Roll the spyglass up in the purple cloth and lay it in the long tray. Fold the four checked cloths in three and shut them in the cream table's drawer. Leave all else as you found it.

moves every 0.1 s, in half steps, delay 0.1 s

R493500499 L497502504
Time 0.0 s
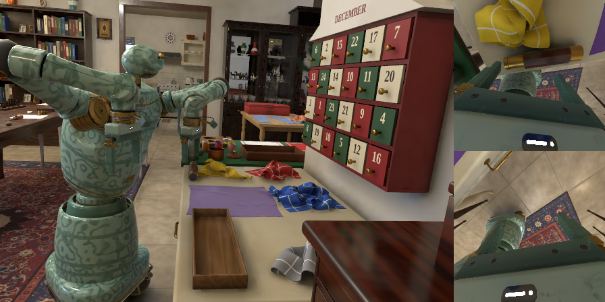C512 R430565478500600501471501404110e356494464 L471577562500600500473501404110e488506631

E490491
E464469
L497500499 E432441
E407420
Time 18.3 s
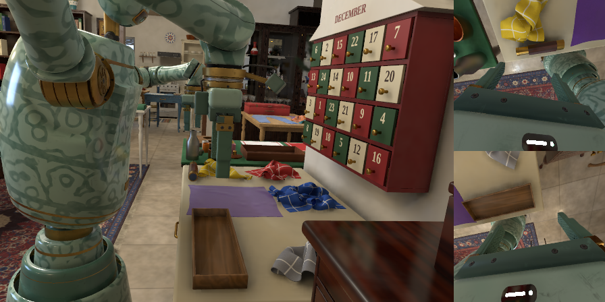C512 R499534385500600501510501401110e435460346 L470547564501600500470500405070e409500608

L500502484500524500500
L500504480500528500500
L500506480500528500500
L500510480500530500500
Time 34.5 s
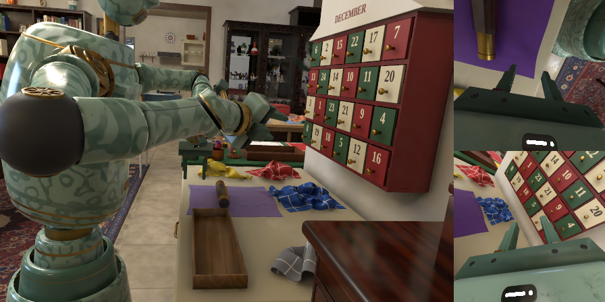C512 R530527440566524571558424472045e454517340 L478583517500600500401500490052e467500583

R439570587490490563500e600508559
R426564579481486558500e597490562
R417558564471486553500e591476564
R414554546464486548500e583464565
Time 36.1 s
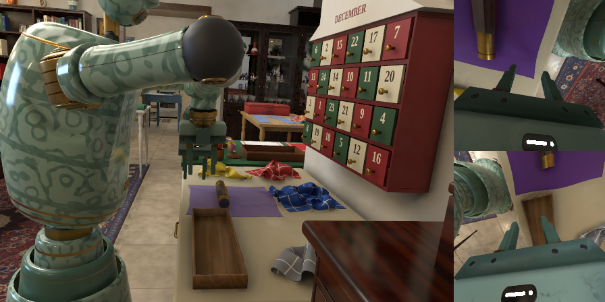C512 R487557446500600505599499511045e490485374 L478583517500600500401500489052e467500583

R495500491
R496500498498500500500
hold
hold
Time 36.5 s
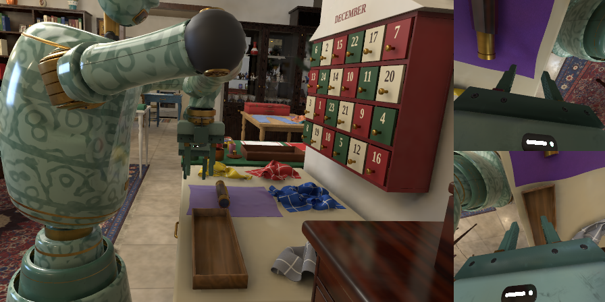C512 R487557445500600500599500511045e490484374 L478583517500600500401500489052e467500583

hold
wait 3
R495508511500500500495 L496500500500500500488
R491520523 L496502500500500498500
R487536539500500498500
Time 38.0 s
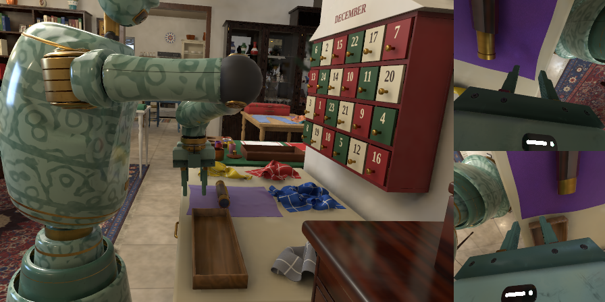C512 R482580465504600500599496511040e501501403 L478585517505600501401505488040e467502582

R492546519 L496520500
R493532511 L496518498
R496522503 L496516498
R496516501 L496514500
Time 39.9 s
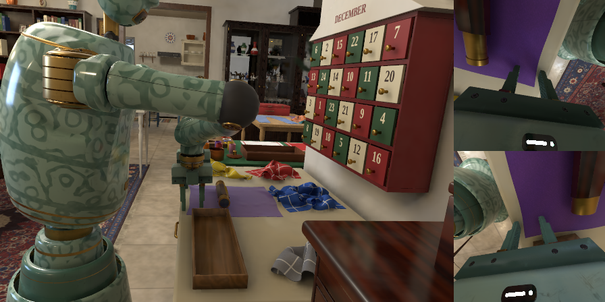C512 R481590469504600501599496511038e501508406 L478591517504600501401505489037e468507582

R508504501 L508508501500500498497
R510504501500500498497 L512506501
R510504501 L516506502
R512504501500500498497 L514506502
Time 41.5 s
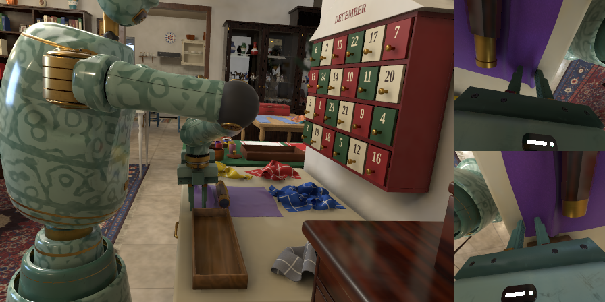C512 R485590469504600501599496512023e501508405 L482591517504600501401504489026e468506582

hold
R500504500500500498497 L500504500500500498497
hold
R498504500500500498497 L498504500500500498497
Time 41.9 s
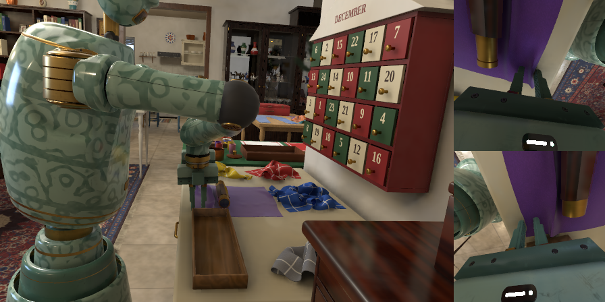C512 R485590469505600501599495512018e501508405 L482591517505600501401505489022e468506582

R498504500500500500491 L498504500500500500490
R498504500500500500492 L498504500500500500490
R498504500500500500495 L498504500500500500494
L496504500500500500495
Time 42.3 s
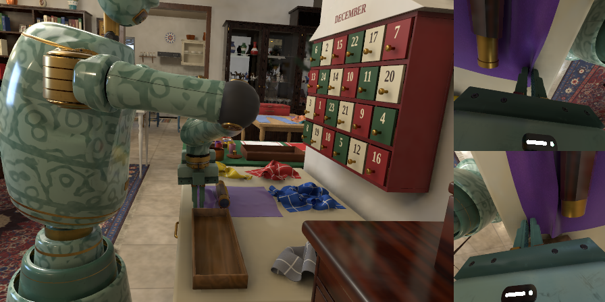C512 R485590469505600501599495512000e501508405 L482591517505600501401505489003e468506582

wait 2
R496500500 L496502500
R496496500 L496496500
R496488500 L496488500
R496482500 L496480500
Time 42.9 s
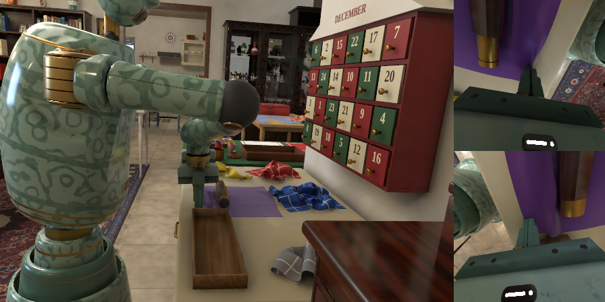C512 R485589469505600501599495512000e501507405 L482590517505600501401505489002e468505582

R496478501 L496478500
R498480502 L496478500
R498484500 L496484500
R496488500 L496490498
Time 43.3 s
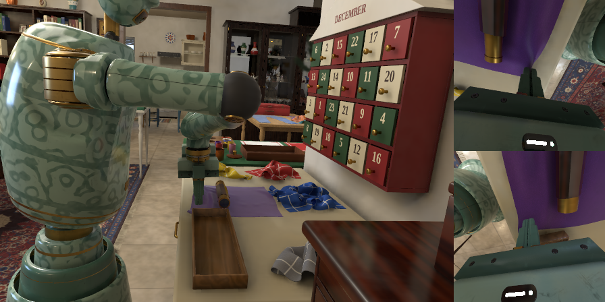C512 R486585469505600501599495512000e501504404 L482585517505600500401505488002e467502583

L496496498
hold
hold
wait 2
R496504501500500500540
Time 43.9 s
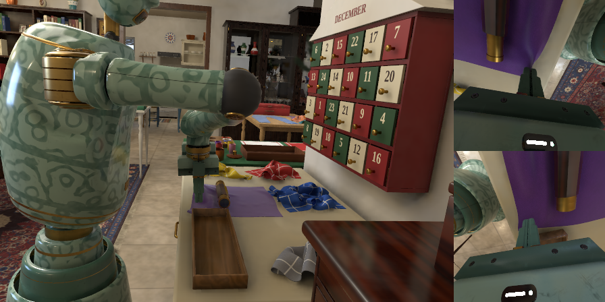C512 R485584469505600501599495512000e501503404 L482584517505600500401505489002e467501583

R492506503500500502500
R487510504500500504500
R485512504499500506500
R487514504499500508500
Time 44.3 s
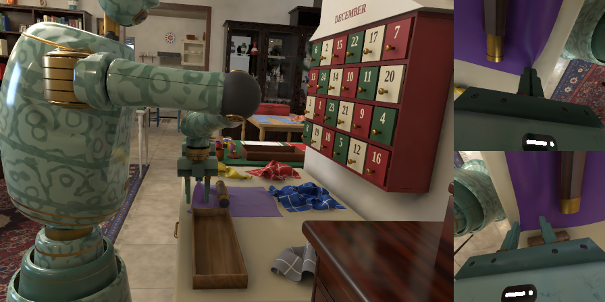C512 R484586470502600500599498512040e501505405 L482584517505600500401505488002e467501583

R490514503499500508500
R492516501
R494516501
R496514501
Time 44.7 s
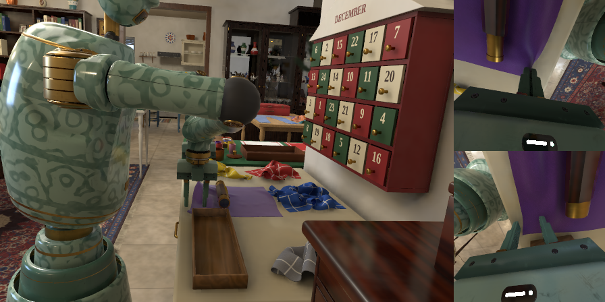C512 R483589470498600500599502512040e501508406 L482584517505600500401505489002e467501583

R498512500
R498510500
R496506500
R496504500
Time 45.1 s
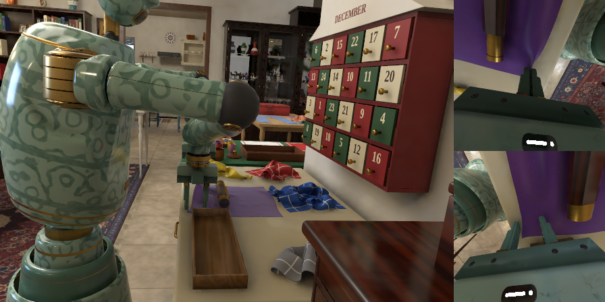C512 R483590470498600500599502512040e501509406 L482584517505600501401505489002e467501583

hold
hold
R496504500498500502494
hold
R496504500500500500500
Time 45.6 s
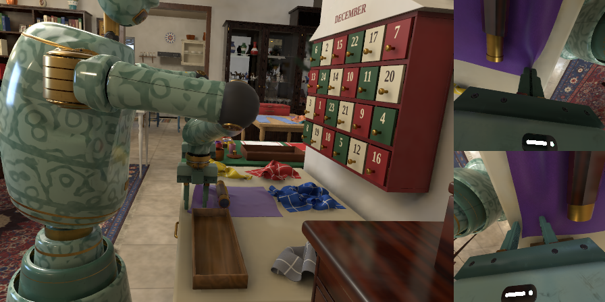C512 R483590470498600499599502512034e501509406 L482584517505600500401505488002e467501583

R496504500500500500494
hold
R494504499500500502494
hold
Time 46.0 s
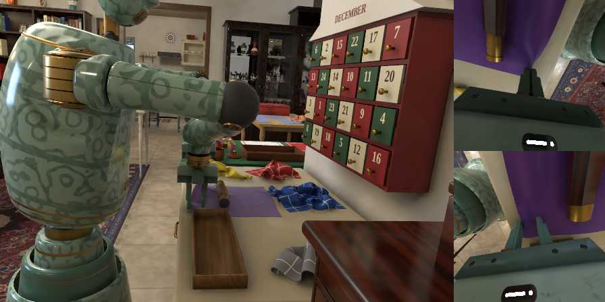C512 R483590470498600500599502512023e501509406 L482584517505600500401505489002e467501583

R494504499500500500494
hold
R496504500500500500494
hold
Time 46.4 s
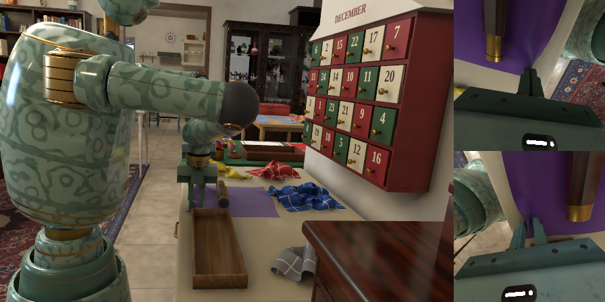C512 R483590470499600500599501512011e501509406 L482584517505600500401505489002e467501583

R494504497500500502497
hold
R494504499500500500497
hold
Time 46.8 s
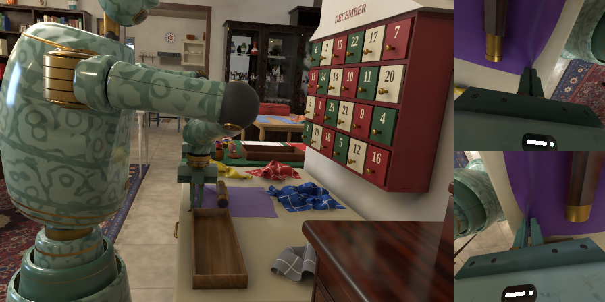C512 R483590470498600500599502512002e501509406 L482584517505600500401505488002e467501583

R496504500498500500497
hold
hold
R496504500500500502504
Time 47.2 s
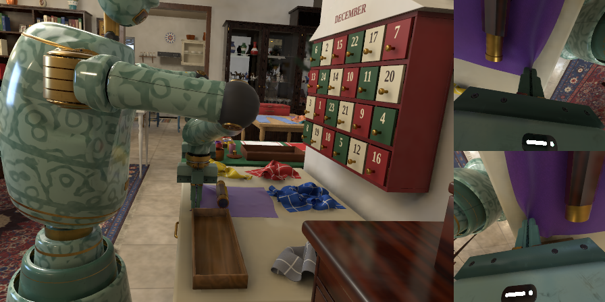C512 R483590470499600500599501511002e501509406 L482584517505600500401505489002e467501583

R498504500
R498504500500500500500
hold
R500504500
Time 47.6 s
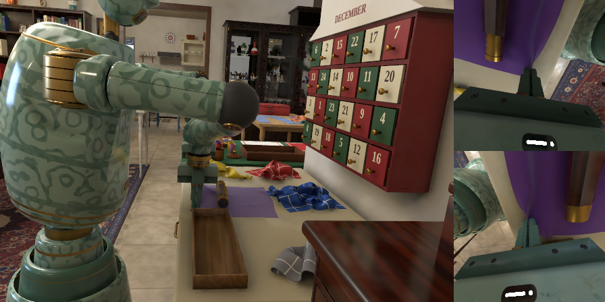C512 R483590470498600500599502512002e501509406 L482584517505600500401505489002e467501583

hold
R500504498
R500504498
R500504500
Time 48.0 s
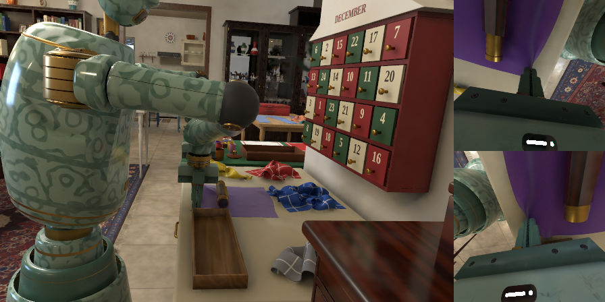C512 R484590470498600500599502512002e501509406 L482584517505600500401505488002e467501583

hold
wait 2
R500500500500500498490
R502494500
R506482501500500496500
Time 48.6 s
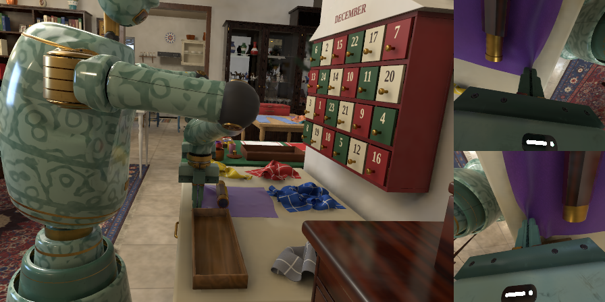C512 R484590470499600500599501512002e501508406 L482584517505600500401505489002e467501583

R508474503501500494500 L496498498500500502500
R512470503501500494500 L498496498
R512470503500500496500 L500494498500500502500
R514468502500500500500 L502488500500500504500
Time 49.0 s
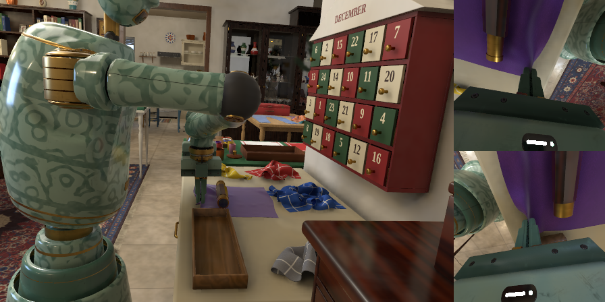C512 R487584471502600500599498512002e501503405 L483583517504600500401504488002e467501583

R514468502500500504500 L506480501501500506500
R518470502499500506500 L514472502501500508500
R518474502497500508500 L520468500499500508500
R520480502497500510500 L524474503499500508500
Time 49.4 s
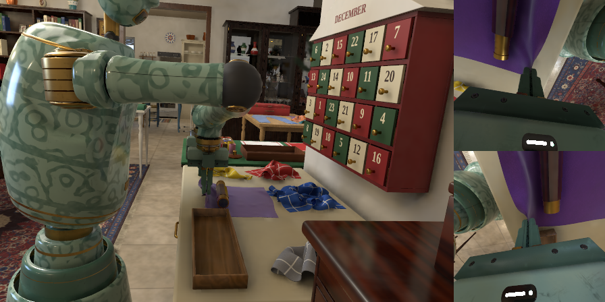C512 R491577471498600500599502512002e501499404 L486578517498600500401498488002e467496583

R522484505499500510500 L524482503499500510500
R524490503498500514500 L524488501498500514500
R524492503498500518500 L526492501498500518500
R526494503498502518500 L528494503498500520500
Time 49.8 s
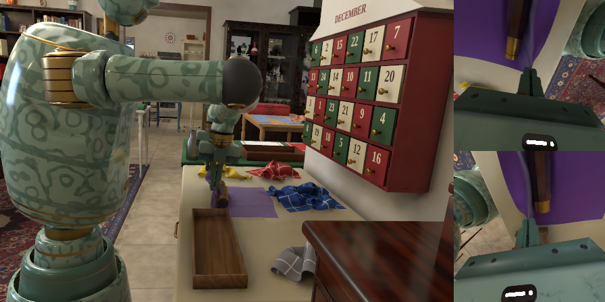C512 R497574472488599498599512512002e501499403 L492574518488599499401488489002e468495581

R528496503498502518500 L528496503498500520500
R528498503498500520500 L528498503498500518500
R526500503498500520500 L526500503498500518500
R524504503498500520500 L524502503498500520500
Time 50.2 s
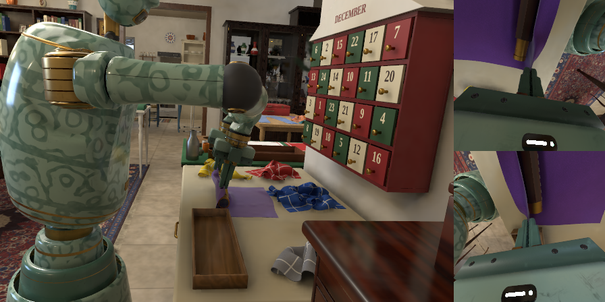C512 R503573473474596497596527511002e501501405 L498574519474597497404474489002e471496578

R522506503498500520500 L524506503497500522500
R522510503497500522500 L524510503497500522500
R520514502497500522500 L520514502500500520500
R518516502496500520500 L518518502500500520500
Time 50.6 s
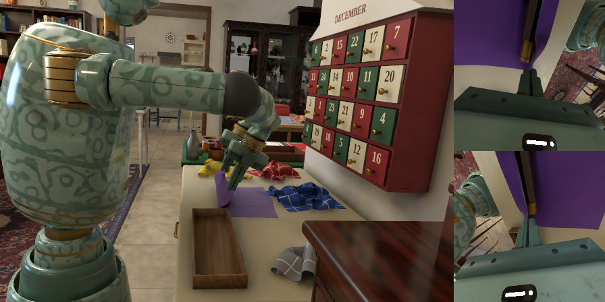C512 R509575474458591496590542511002e501506411 L504575519459591495410459490002e476499571

R514518500496500520500 L518518502498500520500
R512520499498500520500 L516520502498500520500
R510522499498500518500e484558565 L512522503498500518500
R504518499497500512500e483556558 L506520501499500512500e520548452
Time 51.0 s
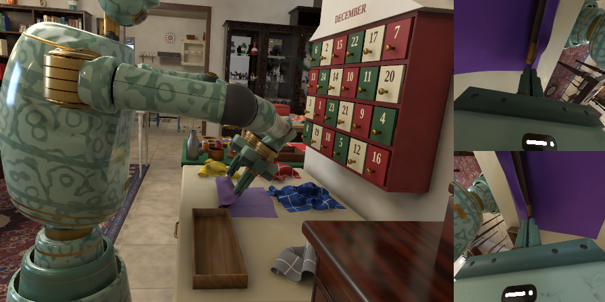C512 R513579474445584494583555510002e500512419 L508579520446584494417445491002e480504564

R499514496497500506500e484542548 L500514502499500506500e517544464
Le512532467
R494502497500500500500 L496502500502500500500
hold
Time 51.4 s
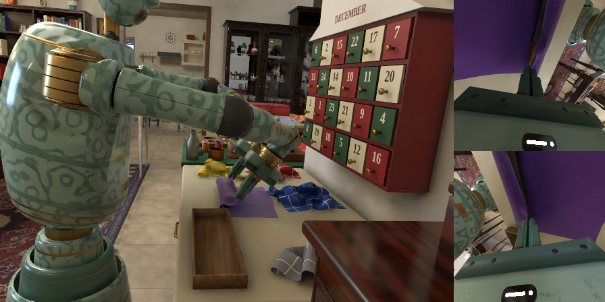C512 R514581474443582493581557509002e499516421 L508581520443582494419443491002e481508562

hold
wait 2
R495500495 L496500501
R497502496
hold
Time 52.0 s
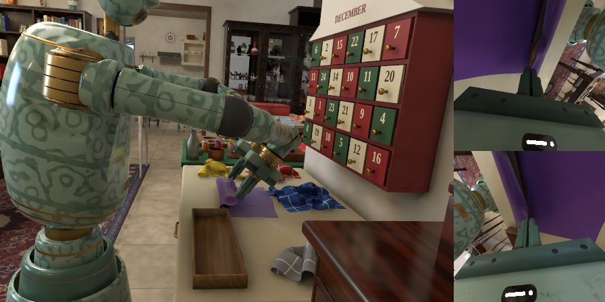C512 R514581474443582493581558509002e499516421 L509581520443582494419443491002e481508562

hold
hold
hold
R495502495500500504500 L496504501500500504500
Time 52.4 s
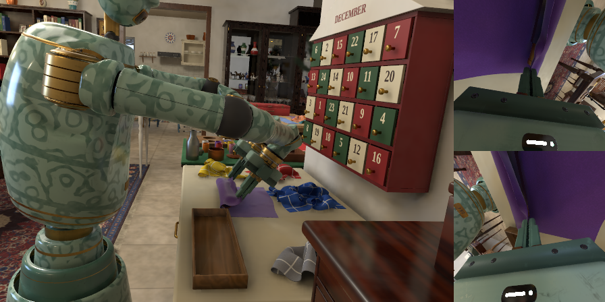C512 R514581474443582493581558509002e499516421 L509581520443582494419443491002e481508562

R495506495499500506500 L496508501499500506500e513536463
R492508497499500508500e481532552 L496510501499500508500e513542461
R490508497497500506500e481534554 L496508500499500506500e513538459
R488504497498498504500 L496506500500500504500
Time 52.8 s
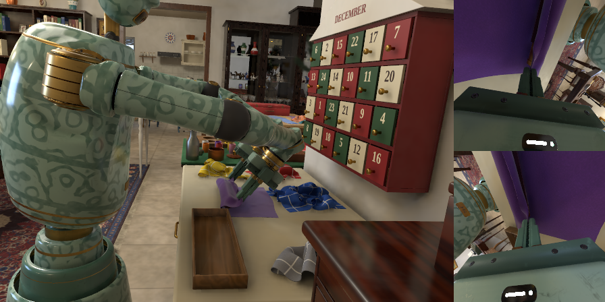C512 R514582474439579493578562509002e498519425 L509582520439579493421439491002e481512560

R489502495
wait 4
R488498497
hold
hold
R488498497502500500522 L494500499500500500522
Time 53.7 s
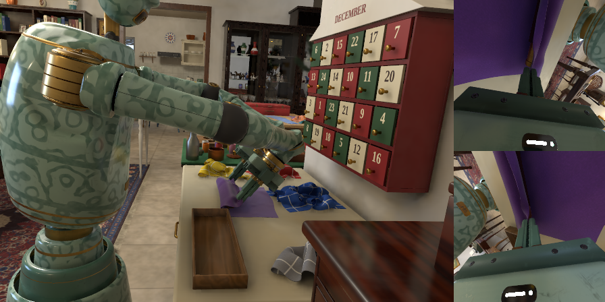C512 R514583474438578492578562509002e497520425 L509583520439579493422438491002e481512559

hold
hold
hold
hold
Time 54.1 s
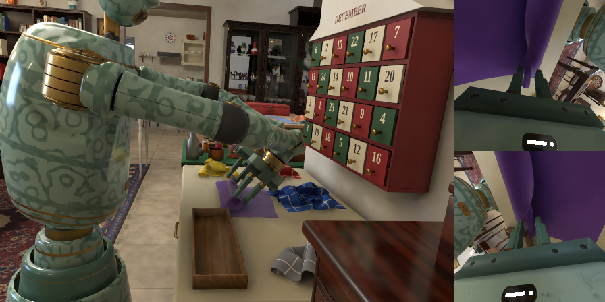C512 R514582474438578493578562509024e498520425 L509583520439579493422438491024e481512559

hold
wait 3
R492496497 L498498502
R496492498500498498500 L502494502500500498500e510520467
R502486498500498496500e486510547 L510486503e510520467
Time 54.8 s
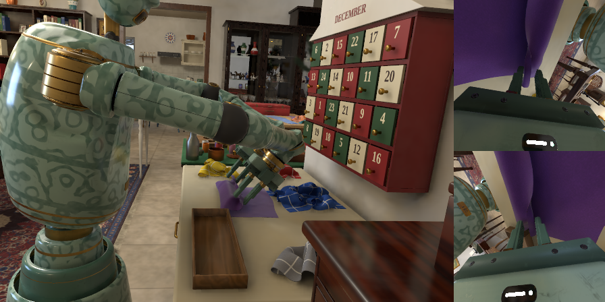C512 R515582474438578493578562509024e497520426 L510582520439579493422438491024e481512559

R504480499500498496500e486512547 L512482501502500496500e513514463
R502478498501498494500e489506541 L512480501503500494500
R500476496501498492500e492498529 L508478501501500492500
R501478494502498484500 L502480502502500484500
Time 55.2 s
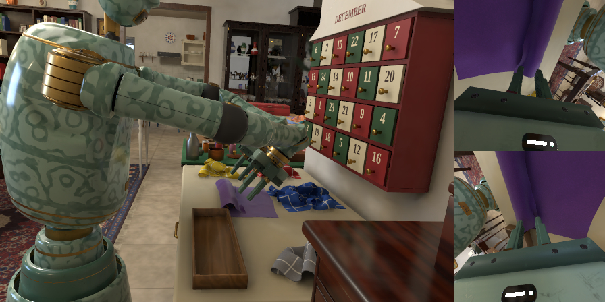C512 R518579474440580493579560509024e497520426 L513579521441580494420440491024e482512559

R499480490505496476500 L498482502503500478500
R496476481507494475500 L498480502503500474500
R497476471507494475500 L494482503503500472500
R494478465505496474500 L489482505503500474500
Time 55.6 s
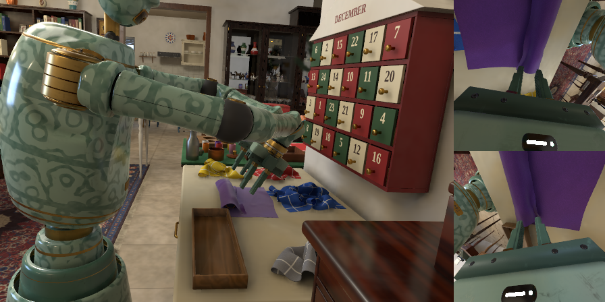C512 R519573471455589494588546514024e500516412 L514574521455589495411455490024e478506568

R491478459505496474500 L485484506503500474500
R486476454507494475500 L481484506503500474500
R482476451505494476500 L479484505503500476500
R483482462504496484500 L481488504502500484500
